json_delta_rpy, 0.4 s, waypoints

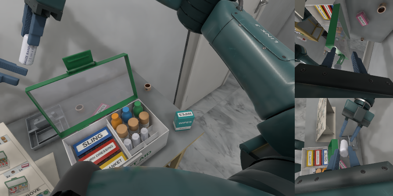R 520 96 406, -3 59 -81, 91 35 23, 25. L 527 180 309, -22 -77 -60, 98 -15 -16, 45. Base. Head -22 47. Camera 103 -31 553, 63 -26 -73, -38 -92 0

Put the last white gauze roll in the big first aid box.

{"right": {"position": {"x": -18.8, "y": -20.9, "z": -6.6}, "rotation": {"roll": -1.6, "pitch": 0.1, "yaw": -0.5}, "grip": 0.18}, "left": {"position": {"x": -0.5, "y": 28.2, "z": -11.5}, "rotation": {"roll": 3.1, "pitch": 0.8, "yaw": 1.5}, "grip": 0.51}, "base": {"forward": 0.0, "left": -0.3, "turn_left": 0.0}, "head": {"pan": 0.1, "tilt": 0.0}}
